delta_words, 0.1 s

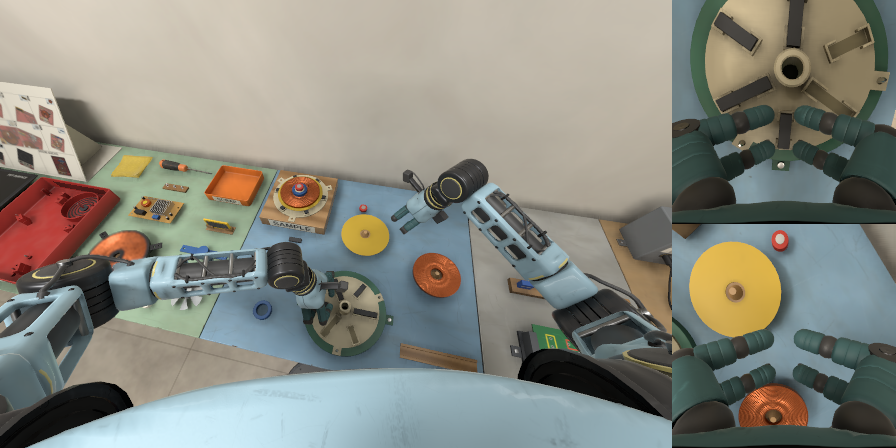R 191 555 380, -22 94 26, 76 0 65, 15, tips 19 -15 109, 19 16 109, -19 16 109, -19 -16 109. L -26 633 172, 31 95 -4, -13 0 -99, 15, tips 19 16 109, 19 -15 109, -19 -16 109, -19 16 109. Base. Head -4 57. Camera 672, 0 84 54, 100 0 0

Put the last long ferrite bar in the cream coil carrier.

R right 0 open 1t500500500i500499500m500500500r500501500 L left 17 up 9 away 9 ccw 12 open 1t500500500i500500500m500500500r500500500 B500500500 E501500
